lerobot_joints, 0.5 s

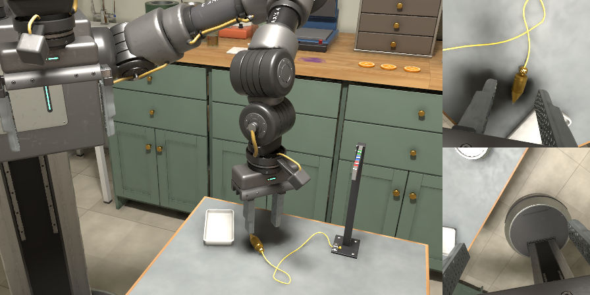R joints 144 -14 -115 79 -59 58 -172, 449 83 311, 0 0 -100, 0 -100 0, 110. L joints -48 130 31 122 -57 10 -30, 429 405 63, 0 0 -100, -2 -100 0, 44. Torso joints 631. Camera 1032 61 555, -83 36 -44, 40 92 0
{"right_j1.pos": 143.6, "right_j2.pos": -14.4, "right_j3.pos": -115.3, "right_j4.pos": 78.8, "right_j5.pos": -58.7, "right_j6.pos": 58.2, "right_j7.pos": -172.1, "right_grip.pos": 100, "left_j1.pos": -47.9, "left_j2.pos": 129.5, "left_j3.pos": 31.4, "left_j4.pos": 121.5, "left_j5.pos": -57.4, "left_j6.pos": 9.9, "left_j7.pos": -30.5, "left_grip.pos": 40, "t1.pos": 630.7}

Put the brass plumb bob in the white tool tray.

{"right_j1.pos": 143.6, "right_j2.pos": -14.3, "right_j3.pos": -115.2, "right_j4.pos": 78.9, "right_j5.pos": -58.7, "right_j6.pos": 58.1, "right_j7.pos": -172.0, "right_grip.pos": 100, "left_j1.pos": -54.8, "left_j2.pos": 130.1, "left_j3.pos": 30.6, "left_j4.pos": 121.9, "left_j5.pos": -53.0, "left_j6.pos": 3.5, "left_j7.pos": -32.3, "left_grip.pos": 33, "t1.pos": 630.7}
